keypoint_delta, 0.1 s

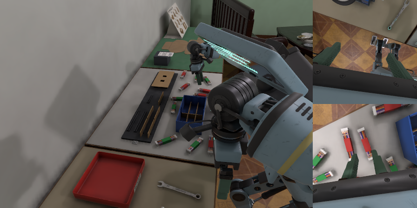R 234 678 1244, 21 97 -9, -40 0 -92, 33. L 133 451 376, 0 100 0, 15 0 99, 110. Base. Camera 781, -2 55 83, 100 4 0

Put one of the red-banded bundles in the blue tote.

R510509542508498495505499496 L500500500 B500500500
